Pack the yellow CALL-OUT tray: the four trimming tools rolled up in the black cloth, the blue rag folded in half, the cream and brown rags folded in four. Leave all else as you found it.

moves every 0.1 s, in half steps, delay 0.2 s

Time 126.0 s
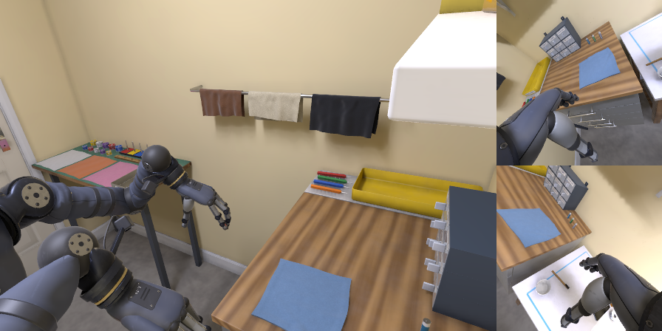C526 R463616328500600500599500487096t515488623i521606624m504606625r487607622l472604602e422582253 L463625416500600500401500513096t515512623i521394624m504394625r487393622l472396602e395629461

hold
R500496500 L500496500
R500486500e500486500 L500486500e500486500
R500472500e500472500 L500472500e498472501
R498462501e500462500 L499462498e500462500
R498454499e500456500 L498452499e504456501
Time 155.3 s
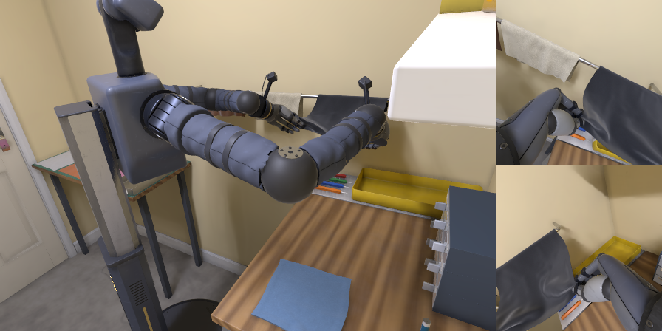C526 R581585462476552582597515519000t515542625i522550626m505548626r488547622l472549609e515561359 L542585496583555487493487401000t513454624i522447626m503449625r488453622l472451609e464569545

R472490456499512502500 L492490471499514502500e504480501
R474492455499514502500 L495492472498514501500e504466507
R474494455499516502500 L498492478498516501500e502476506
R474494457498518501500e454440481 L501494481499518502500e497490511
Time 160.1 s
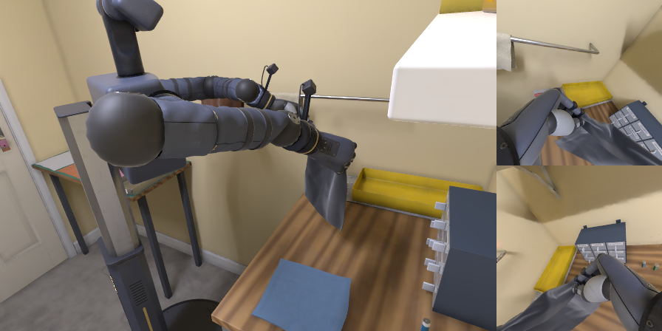C526 R554579419527554579588519457000t515542625i522550626m505547625r488547622l472549609e463529338 L544579470555557439436483425000t513453623i522447626m503449625r488453622l472451609e463558550

hold
hold
hold
hold
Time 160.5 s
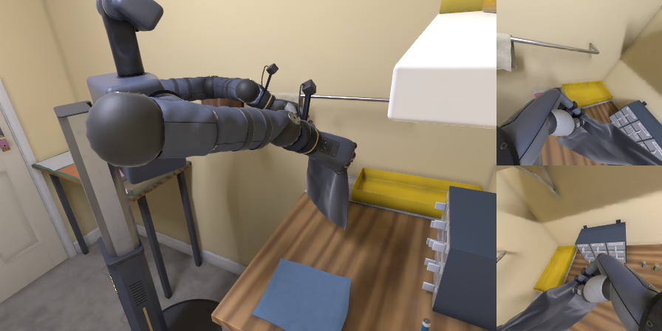C526 R554579419527554579588519457000t515542625i522550626m505547625r488547622l472549609e463529338 L544579470555557439436483425000t513453623i522447626m503449625r488453622l472451609e463558550

hold
hold
hold
hold
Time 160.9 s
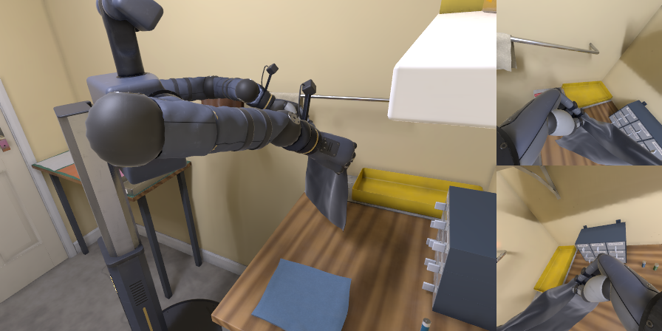C526 R554579419527554579588519457000t515542625i522550626m505547625r488547622l472549609e463529338 L544579470555557439436483425000t513453623i522447626m503449625r488453622l472451609e463558550

hold
hold
hold
hold
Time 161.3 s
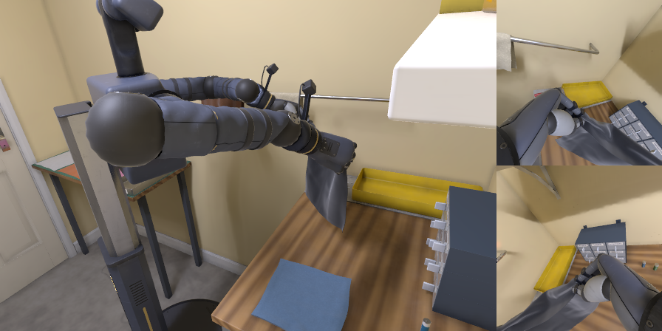C526 R554579419527554579588519457000t515542625i522550626m505547625r488547622l472549609e463529338 L544579470555557439436483425000t513453623i522447626m503449625r488453622l472451609e463558550

hold
hold
hold
hold
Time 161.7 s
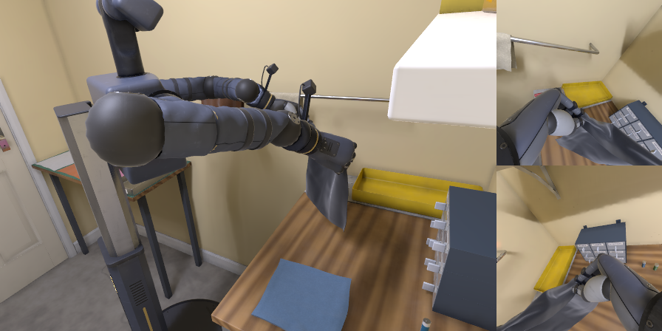C526 R554579419527554579588519457000t515542625i522550626m505547625r488547622l472549609e463529338 L544579470555557439436483425000t513453623i522447626m503449625r488453622l472451609e463558550

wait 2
Le499526496
Le497562488
Le494584479
Le492586471
Le490584463
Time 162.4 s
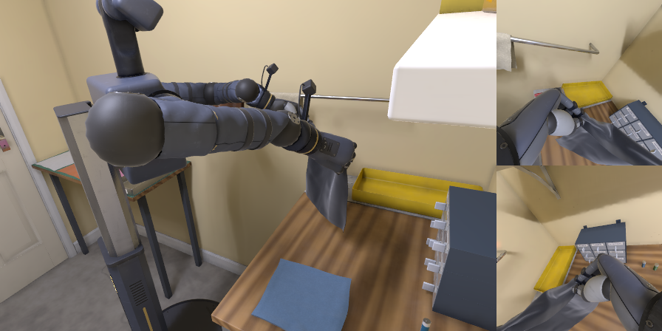C526 R554579419527554579588519457000t515542625i522550626m505547625r488547622l472549609e463529338 L543579470555557439436482426000t513453623i522447626m503449625r488453622l472451609e463565549

L500498500e489580457
Le487576452
Le486570446
Le482566441
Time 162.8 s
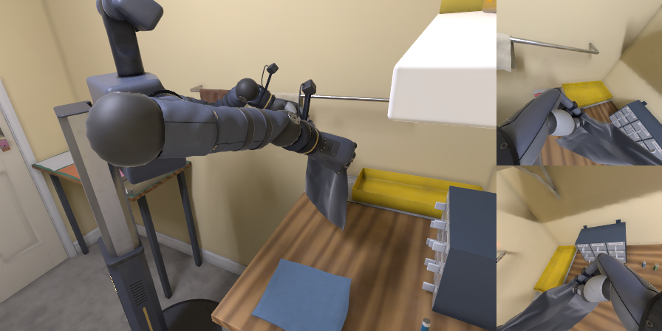C526 R554579419527554579588519457000t515542625i522550626m505547625r488547622l472549609e463529338 L544579470555557439435483426000t513453623i522447626m503449625r488453622l472451609e461583541

Le481560435
L500502500e484544446
Le493522473
hold
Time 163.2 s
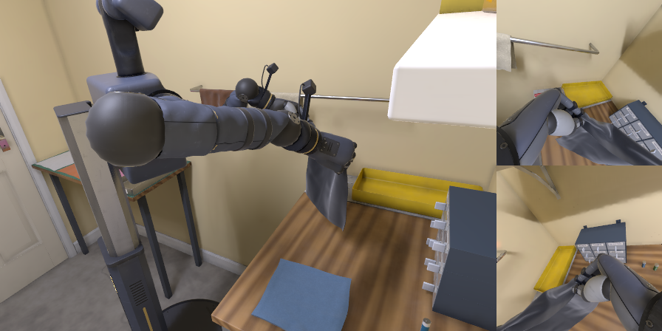C526 R554579419527555579588519457000t515542625i522550626m505547625r488547622l472549609e463529338 L544579470555557439435482426000t513453623i522447626m503449625r488453622l472451609e458597528

hold
L499498502
hold
hold
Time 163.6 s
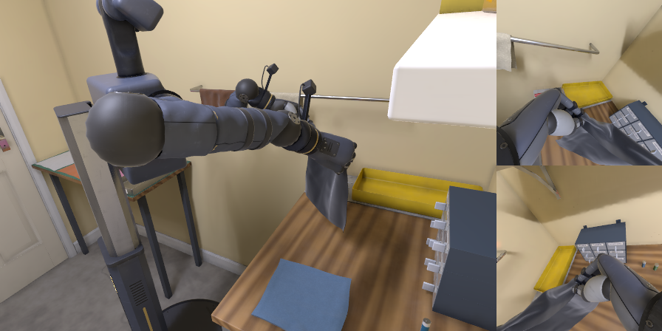C526 R554579419527554579588519457000t515542625i522550626m505547625r488547622l472549609e463529338 L544579470555557439436483426000t513453623i522447626m503449625r488453622l472451609e457600524

hold
L500500500
hold
hold
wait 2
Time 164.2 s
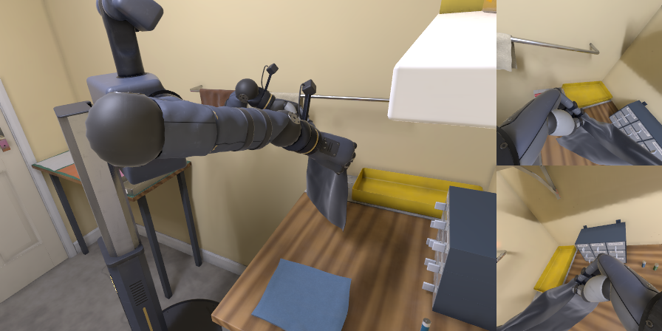C526 R554579419527554579588519457000t515542625i522550626m505547625r488547622l472549609e463529338 L544579470555557439436483426000t513453623i522447626m503449625r488453622l472451609e457600524

hold
hold
hold
hold
hold
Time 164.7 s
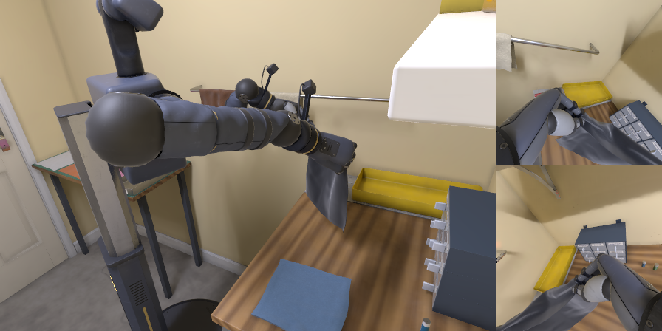C526 R554579419527554579588519457000t515542625i522550626m505547625r488547622l472549609e463529338 L544579470555557439436483426000t513453623i522447626m503449625r488453622l472451609e457600524

hold
R501500502 L499500502 B500500499
R501500504 B500500498
R501498504 L499500504 B500500496
R501498504500498500500 L499500504500498500500 B500500494
R502500506 L500498506 B500500493
R503500510500498500500 L498498509 B500500492
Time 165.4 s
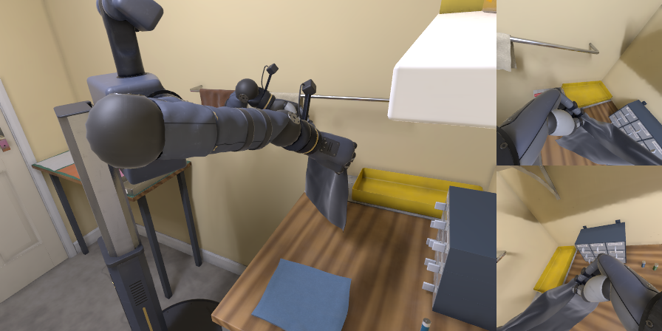C526 R554579419528554579588519456000t515542625i522550626m505547625r488547622l472549609e463529338 L544579470555557439435483426000t513453623i522447626m503449625r488453622l472451609e457600524

R502500514500498500500 L497500513500498500500 B500500490
R502500516498498501500 L498500515500496500500 B500500488
R505500519500496500500 L498500517500496500500 B500500487
R506500521500496500500 L497500519500496500500 B500500487
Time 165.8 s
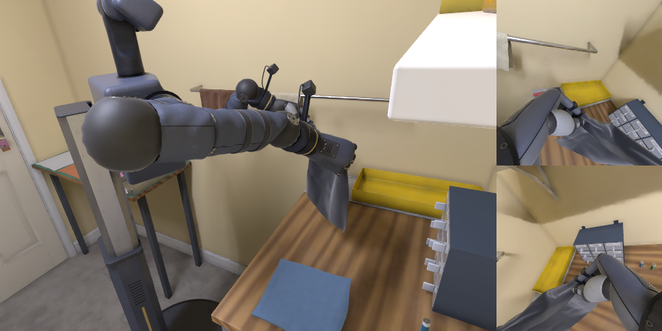C526 R553579417528555579587519455000t515542625i522550626m505547625r488547622l472549609e462530336 L544579468554557438434483426000t513453623i522447626m503449625r488453622l472451609e458600524

R507498525500494500500 L496500524500496500500 B500500486
R507498527500494500500 L496500526500494500500 B500500484
R508500529500494500500 L496500526500494500500 B500500483
R508500529500494500500 L495500528500494500500 B500500482
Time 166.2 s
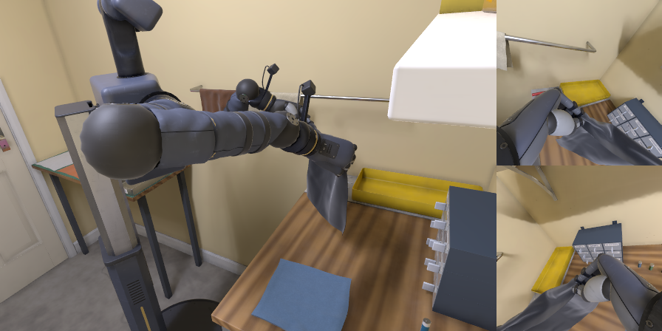C526 R553579416528555579587519455000t515542625i522550626m505547625r488547622l472549609e463531334 L544579467554557438434483427000t513453623i522447626m503449625r488453622l472451609e460601524

R509500533500494500500 L495500530500494500500 B500500481
R509500535500494500500 L496500532500492500500 B500500480
R510500537500494500500 L495500534500492500500e493500522 B500500479
R510500539500492500500 L495500536500492500500 B500500478
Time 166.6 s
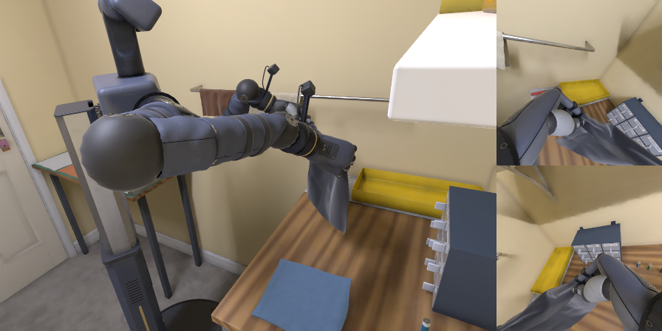C526 R553579415529555578587519454000t515542625i522550626m505547625r488547622l472549609e463534332 L544579466553557437433483428000t513453623i522447626m503449625r488453622l472451609e463602524

R511498541500492500500 L496498538500492500500 B500500478
R511500543500492500500 L494500539500492500500 B500500477
R512500545500492500500 L494500541500492500500 B500500477
R512500545500492500500 L494500541500492500500 B500500476
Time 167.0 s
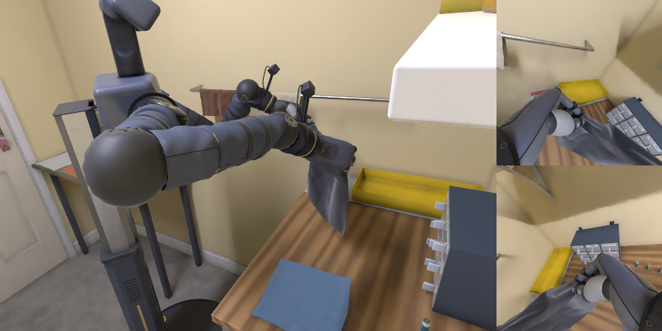C526 R553579414530555578586519454000t515542625i522550626m505547625r488547622l472549609e464537329 L544579465553557437433482428000t513453623i522447626m503449625r488453622l472451609e466603524

R512500546500490500500 L495500543500490500500 B500500476
R512498546500490500500 L495500543500490500500 B500500476
R512498546500490500500 L495500545500490500500e493502527 B500500476
R513500548500492500500 L493500545500492500500 B500500475
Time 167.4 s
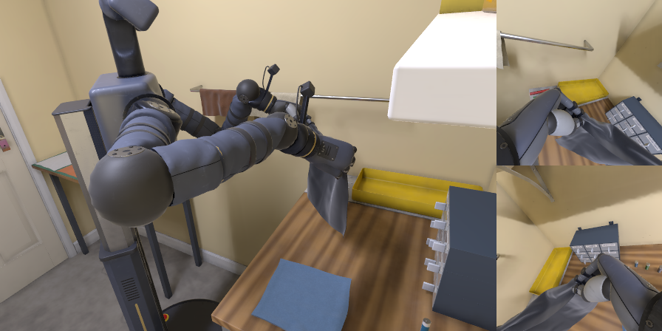C526 R552579414530555578586519453000t515542625i522550626m505547625r488547622l472549609e465543326 L544579465553557437433482428000t513453623i522447626m503449625r488453622l472451609e469605524

R513500548500492500500 L495500545500492500500 B500500475
R513498548499490498500 L495500543500490500500 B500500476
R515500548501490498500 L493500545500490500500 B500500476
R515500548502490499500 L493500545500490500500 B500500477
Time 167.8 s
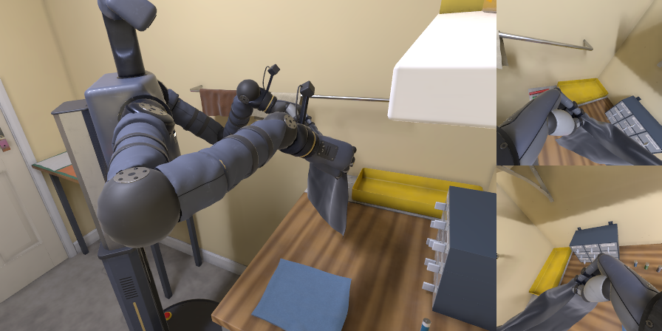C526 R552579413530555578586519453000t515542625i522550626m505547625r488547622l472549609e467549325 L544579465552557436432482428000t513453623i522447626m503449625r488453622l472451609e472606525

R512500546500490500500 L495500545500490500500 B500500477
R512498546500492500500 L495500543500490500500 B500500477
R512498546500492500500 L495500543502490499500e494500526 B500500478
R512498545500492500500 L494498541502492499500 B500500479
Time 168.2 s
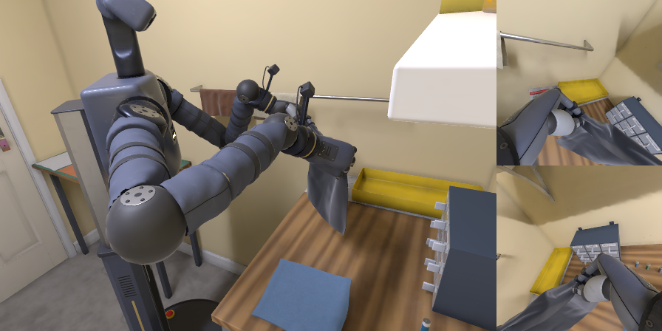C526 R553580414530555578586519454000t515542625i522550626m505547625r488547622l472549609e468555324 L544579465553557437433482428000t513453623i522447626m503449625r488453622l472451609e475607525

R512500545500492500500 L494500541500492500500 B500500479
R511500543500492500500 L496500538500492500500 B500500480
R511500541500492500500 L495500536500492500500 B500500481
R510500539500492500500 L495500536500492500500 B500500482
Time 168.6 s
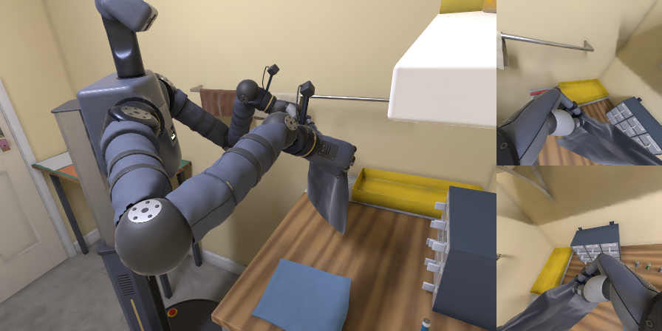C526 R553579414530555578586519453000t515542625i522550626m505547625r488547622l472549609e469560325 L544579465553557437433483428000t513453623i522447626m503449625r488453622l472451609e478608526

R510500537500492500500 L495500536501492502500 B500500483
R509500535500492500500 L496500534500492500500 B500500485
R509500535500494500500 L495500530500494500500e493500520 B500500486
R509500533500494500500 L495500528500494500500e495498522 B500500487
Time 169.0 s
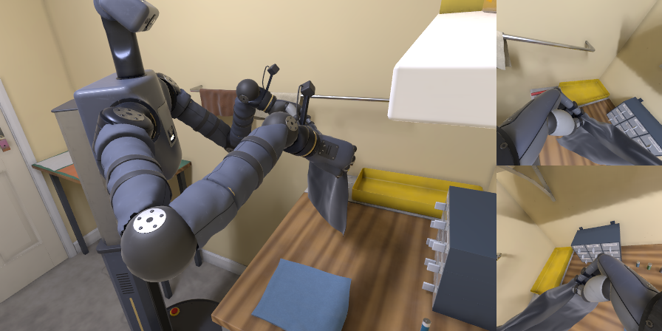C526 R553579415529555578587519454000t515542625i522551626m505547625r488547622l472549609e469564325 L544579466553557437433483427000t513453623i522447626m503449625r488453622l472451609e480609526

R508498529500494500500 L497498528500494500500 B500500488
R507498525500496500500 L498500525500494500500 B500500489
R506500523500496500500 L497500521500496500500 B500500490
R506500521500496500500 L496500518500496500500 B500500492
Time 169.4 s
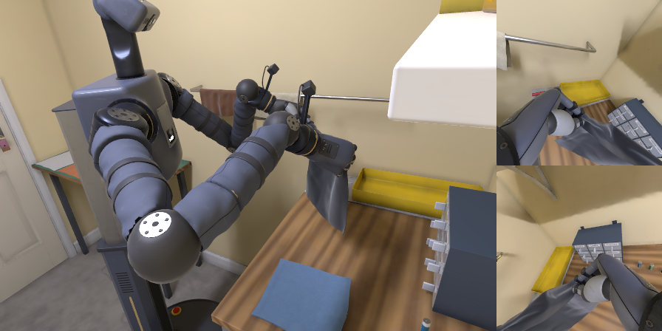C526 R553579416528555579587519455000t515542625i522551626m505547625r488547622l472549609e470566327 L544579467554557438434483427000t513453623i522447626m503449625r488453622l472451609e482609527

R505500519500496500500 L496500518500496500500 B500500494
R504500515 L498500517500496500500 B500500495
R504500514500498500500 L497500513 B500500497
R503500510 L498500509500498500500 B500500498
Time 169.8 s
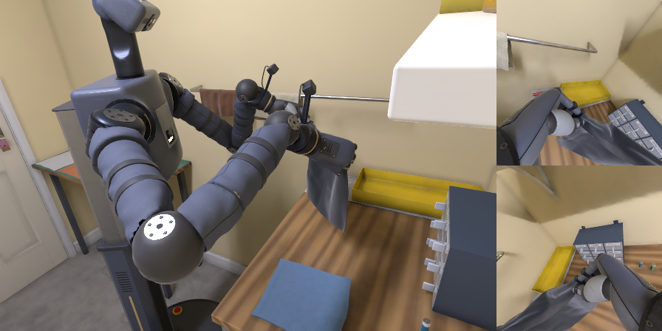C526 R554579418528555579587519456000t515542625i522551626m505547625r488547622l472549609e471568328 L544579468554557438435483426000t513453623i522447626m503449625r488453622l472451609e482610527

R500500508500498500500 L498500507
R500500506 L500500506
R502500506 L499500504
hold
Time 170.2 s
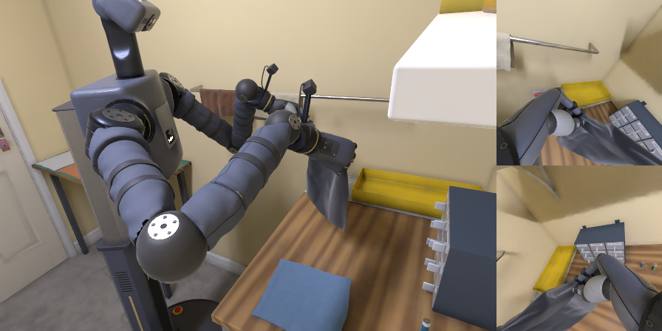C526 R554579419527555579588519456000t515542625i522551626m505547625r488547622l472549609e472568329 L543579470555557439435483426000t513453623i522447626m503449625r488453622l472451609e482610528

L500500500500498500500
L500498500
hold
hold
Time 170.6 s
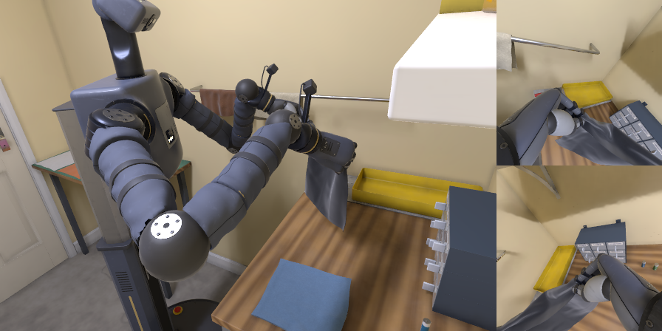C526 R554579419527555579588519456000t515542625i522551626m505547625r488547622l472549609e472569329 L544579470555557439436482425000t513453623i522447626m503449625r488453622l472451609e482610528

hold
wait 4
R508500490500508500500 L525502493500510500500
R515502479500518500500 L550504485500520500500
R517504479501522502500 L560504484501522502500
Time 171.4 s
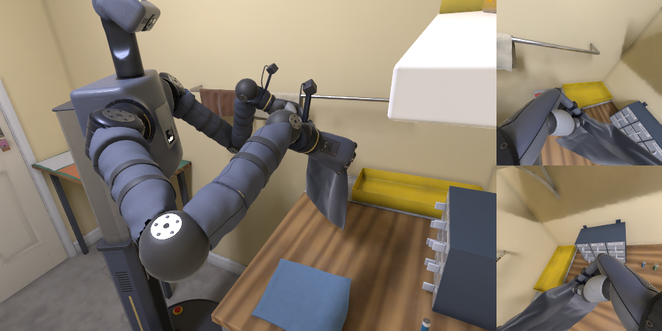C526 R554579419527555579588519456000t515542625i522551626m505547625r488547622l472549609e472569329 L544579470555557439436483425000t513453623i522447626m503449625r488453622l472451609e482610528

R518502481501522502500 L560502484501522502500
R518502481500522500500 L559502482498522501500
R516502481500520500500 L559502480498522501500e517480502
R516502481500520500500 L559500480500520500500e521476501
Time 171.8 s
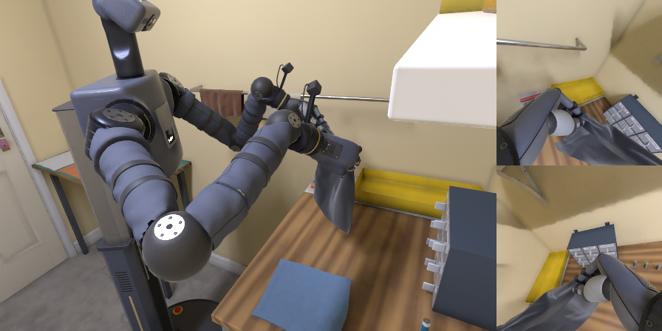C526 R558580415538555574580520444000t515542625i522551626m505547625r488547622l472549609e473569330 L555580466545558432425482436000t513453623i522447626m503449625r488453622l472451609e484608528

R516502481499522502500 L559500480500520500500
R516502483499522502500 L558502479500522500500
R517500485500522500500 L558502477500522500500
R517502485500522500500i496475487 L558502477500520500500
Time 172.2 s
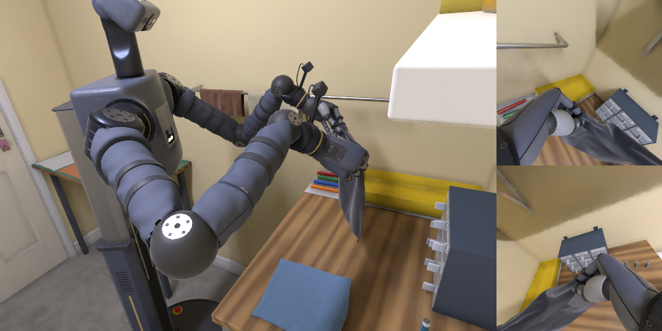C526 R562581410549556567570521432000t515542625i522551626m505547625r488547622l472549609e475571332 L568580462533558425416481449000t513453623i522447626m503448626r488453622l472451609e489603528

R517504487501522502500 L558502477500520500500e530460494
R517502487501522502500 L558502477500522500500e533448502
R518502489500520500500 L560502476500522500500e535442499
R518504489500522500500 L559502474500520500500e534442487
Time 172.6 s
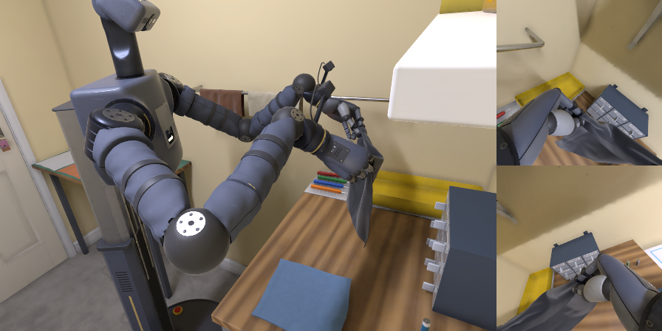C526 R566581406559556558558521421000t515542625i522551626m505547625r488547622l472549609e479572335 L580581456520558421409481463000t513453623i522447626m503448626r488453622l472451609e495596525

R518502489501522502500 L557502475500520500500e532446471
R518502489501522502500 L557502473500520500500
R516504492500520500500 L551504474501520502500
R501514502501512502500e512502513 L522512488
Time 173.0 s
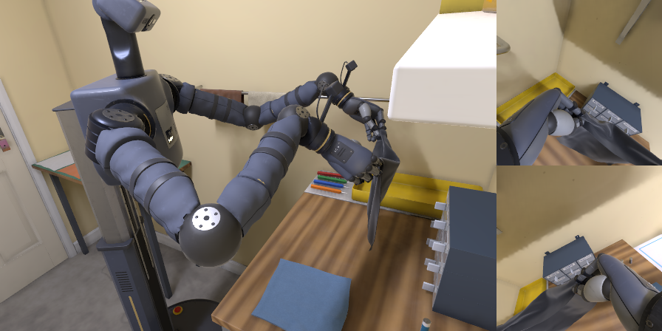C526 R571582404567556548544522413000t515542625i522551626m505547625r488547622l472549609e484573340 L592582450506558419404480479000t513453623i522448626m503448626r488453622l472451609e502583522

R483524513501504504500e501504502 L489524507502502501500
R472528518503500503500 L473530517503500503500
R472528518503500503500 L472528520503500503500
R473528515501500504500 L473530517503500503500
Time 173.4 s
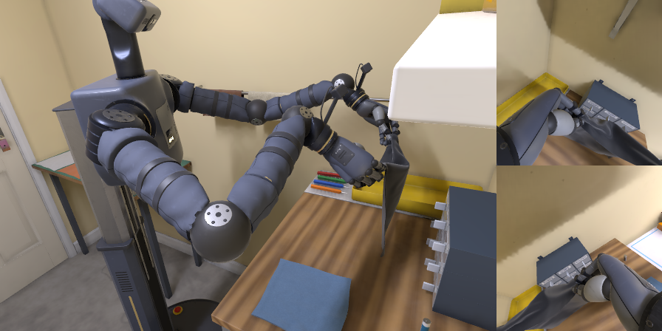C526 R571585403571557542535523409000t515542625i522551626m505547625r488547622l472549609e486574342 L597585448498559419403479487000t513453623i522448626m503448626r488453622l472451609e505578516

R475532515502500506500 L475532515502500506500
R472534518504500507500 L473534515502500508500
R468536521506500507500 L468536519504500507500
R464536522504500507500 L464536522506500507500
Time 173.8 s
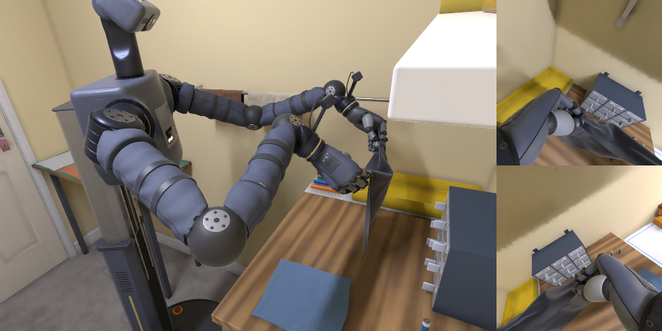C526 R565591407569558543535525410000t515542625i522551626m505547625r488547622l472549609e485577343 L591591452496560420404476487000t513453623i522448626m503448626r488453622l472451609e501585521

R464538520504500509500e494512502 L464536522506502507500e480530520
R466538519504500509500 L464538520504502509500
R466538519504500509500 L466538519504500509500
R466538521504500509500 L468538521504500509500
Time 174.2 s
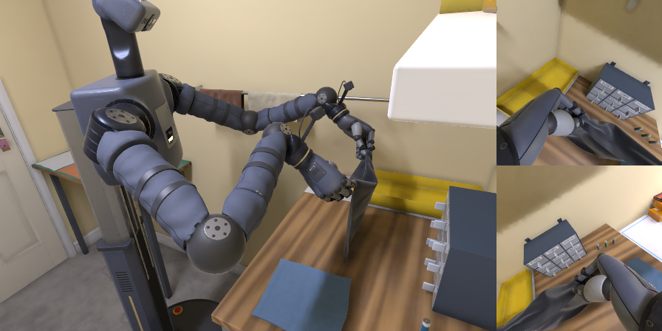C526 R557600411565561545533531411000t515542625i522551626m505547625r488547622l472549609e484581343 L583600456493563423405472486000t513453623i522448626m503448626r488453622l472451609e497591527

R466538521504500509500 L466538521504500509500
R464536522506500509500 L464538522504500509500
R464538522506500509500 L466536519504502509500
R466538519504500507500 L466536519504502509500
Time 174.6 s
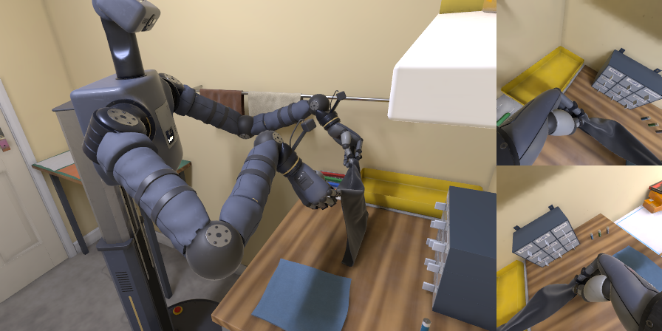C526 R550608416561563547531536412000t515542625i522551626m505547625r488547622l472549609e482586345 L576608460488565425407465485000t513453623i522448626m503448626r488453622l472451609e492597531

R469534516504500507500 L468536519506500507500
R480520511 L481522513
L493506504501500502500
R498502501
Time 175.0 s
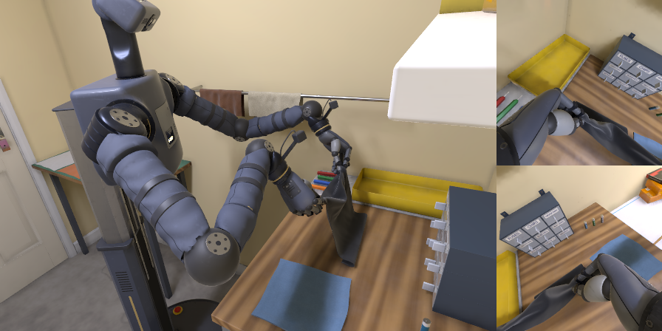C526 R542616420558565550528541413000t515542625i522551626m505547625r488547622l472549609e480591346 L568616465484567427410461483000t513452623i522448626m503448626r488453622l472451609e487601536

hold
hold
hold
hold
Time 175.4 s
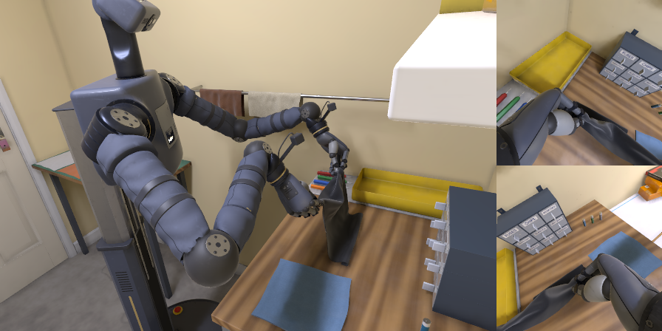C526 R541617421557565550528541413000t515542625i522551626m505547625r488547622l472549609e480591346 L567617465484567427410460483000t513452623i522448626m503448626r488453622l472451609e487601537

hold
hold
hold
hold
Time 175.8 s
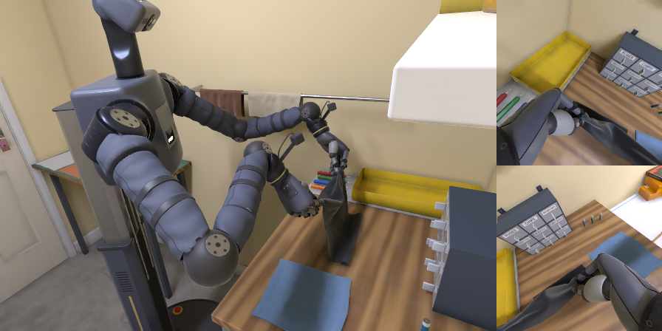C526 R541617421557565550528541413000t515542625i522551626m505547625r488547622l472549609e480591346 L567617465484567427410460483000t513452623i522448626m503448626r488453622l472451609e487601537

hold
hold
hold
hold
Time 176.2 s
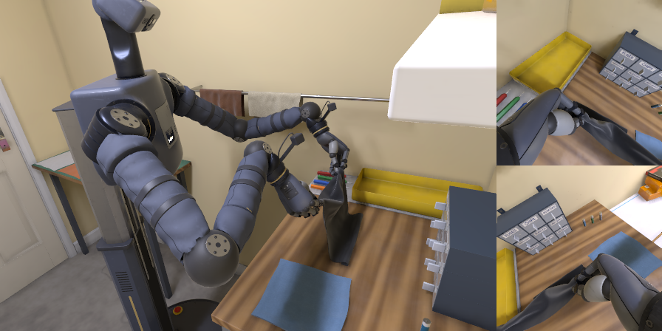C526 R541617421557565550528541413000t515542625i522551626m505547625r488547622l472549609e480591346 L567617465484567427410460483000t513452623i522448626m503448626r488453622l472451609e487601537

hold
hold
hold
hold
hold
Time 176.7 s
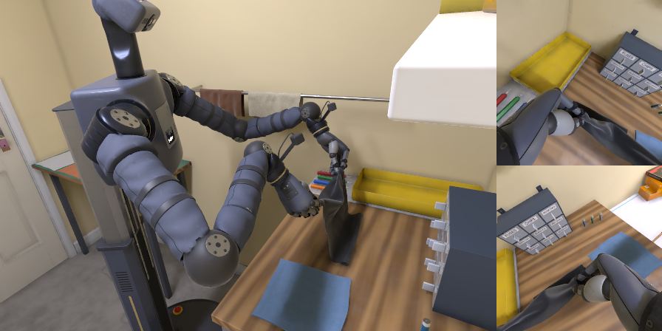C526 R541617421557565550528541413000t515542625i522551626m505547625r488547622l472549609e480591346 L567617465484567427410460483000t513452623i522448626m503448626r488453622l472451609e487601537

hold
hold
hold
hold
hold
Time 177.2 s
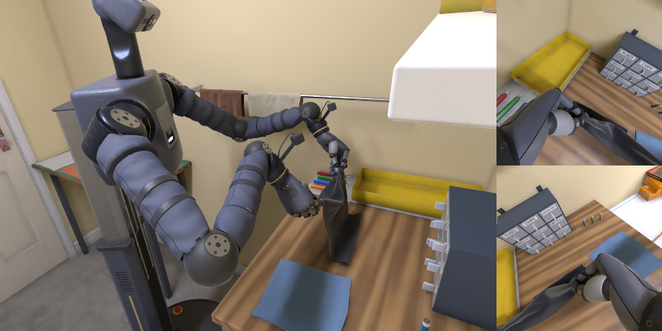C526 R541617421557565550528541413000t515542625i522551626m505547625r488547622l472549609e480591346 L567617465484567427410460483000t513452623i522448626m503448626r488453622l472451609e487601537

hold
hold
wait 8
R486516508503500503500e488524509 L486516510503500503500
R471532516504500507500e477544516 L472532518504500507500
